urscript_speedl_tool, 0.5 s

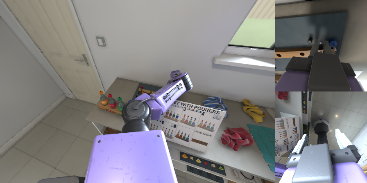R 438 270 -115, 0 100 0, 9 0 -100, 94. L 321 666 638, 0 100 0, 84 0 -54, 21. Base. Head 85 46. Camera 703, 0 72 70, 100 0 0

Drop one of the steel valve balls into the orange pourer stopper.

speedl(in_tool([0.000, 0.000, 0.000, 0.00, 0.00, 0.00]), a=5) # right
rq_move(0) # right
speedl(in_tool([0.000, 0.000, 0.021, 0.00, 0.00, 0.00]), a=5) # left
rq_move(199) # left
set_base([0.000, 0.000, 0.000])
set_head([0.00, 0.00])
